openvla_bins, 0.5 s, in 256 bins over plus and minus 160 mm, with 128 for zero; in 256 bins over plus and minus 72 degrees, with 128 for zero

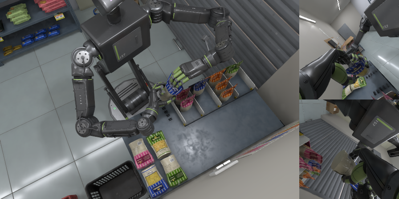R 94 -38 1006, 86 -41 31, -51 -77 39, 61, tips 15 10 124, 24 86 125, 6 85 125, -10 40 65, -21 39 59. L 132 -87 939, -37 56 74, 86 -11 50, 61, tips 15 -9 124, 21 -85 125, 4 -85 125, -13 -86 121, -27 -87 109. Base. Camera 1170, -4 -39 -92

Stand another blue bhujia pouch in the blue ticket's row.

128 128 128 128 128 128 157 128 128 128 128 128 128 128 128 128 128 128 128 128 128 128 118 142 148 129 128 128 164 128 128 128 128 128 128 128 128 128 128 128 128 128 128 128 128 128 128
